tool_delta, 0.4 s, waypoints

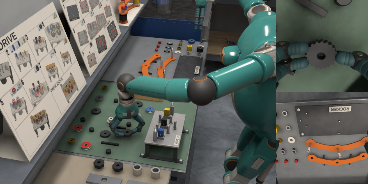R 313 666 1793, 0 100 0, -22 0 -98, 126, tips 0 -75 146, 12 74 147, -12 74 147. L -41 906 1181, 0 100 1, 97 0 22, 34, tips 0 26 129, 12 -25 130, -12 -25 130. Base. Camera 919, 0 52 86, 100 0 0

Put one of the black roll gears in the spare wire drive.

R500500500 L490536425500500500485t500495498i500505499m500503499 B500500500
